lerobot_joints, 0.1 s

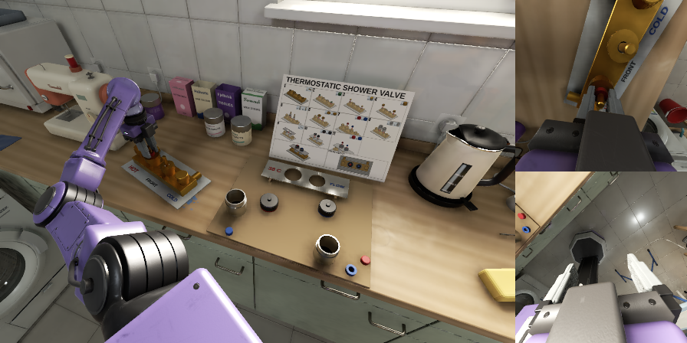R joints 152 65 58 127 -16 -119 97, 353 -235 268, 0 0 -100, 0 -100 0, 94. L joints 138 116 68 76 -65 -135 -57, 239 748 91, 0 0 -100, -92 -39 0, 24. Torso joints 767. Base. Head 47 46. Camera 105 59 604, 47 51 -72, 74 -68 0
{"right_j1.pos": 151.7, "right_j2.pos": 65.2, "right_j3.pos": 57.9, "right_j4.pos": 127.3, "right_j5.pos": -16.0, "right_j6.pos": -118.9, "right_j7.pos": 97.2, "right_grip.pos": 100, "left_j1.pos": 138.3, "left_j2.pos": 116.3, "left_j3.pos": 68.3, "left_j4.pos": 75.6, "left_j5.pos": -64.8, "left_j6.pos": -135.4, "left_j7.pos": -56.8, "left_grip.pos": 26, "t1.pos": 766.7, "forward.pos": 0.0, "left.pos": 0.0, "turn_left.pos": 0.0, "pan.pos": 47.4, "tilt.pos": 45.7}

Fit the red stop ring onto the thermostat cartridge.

{"right_j1.pos": 151.7, "right_j2.pos": 65.2, "right_j3.pos": 57.9, "right_j4.pos": 127.3, "right_j5.pos": -16.0, "right_j6.pos": -118.9, "right_j7.pos": 97.2, "right_grip.pos": 100, "left_j1.pos": 138.4, "left_j2.pos": 116.5, "left_j3.pos": 68.1, "left_j4.pos": 75.8, "left_j5.pos": -65.1, "left_j6.pos": -135.1, "left_j7.pos": -57.1, "left_grip.pos": 15, "t1.pos": 766.7, "forward.pos": 0.0, "left.pos": -0.1, "turn_left.pos": 0.0, "pan.pos": 47.3, "tilt.pos": 45.7}
